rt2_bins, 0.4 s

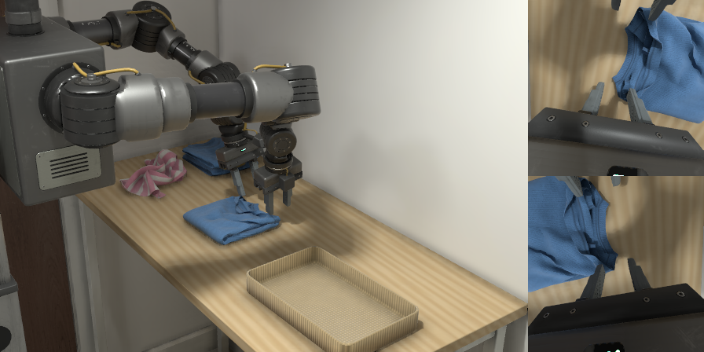R 590 -58 57, 16 21 -97, 99 2 16, 41. L 588 68 57, 17 -20 -97, -99 -1 -17, 42. Base. Camera -359 -1406 867, 51 76 -41, 83 -56 0

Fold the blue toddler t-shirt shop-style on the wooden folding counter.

0 124 123 151 121 126 127 150 124 134 151 135 127 130 152 128 128 128
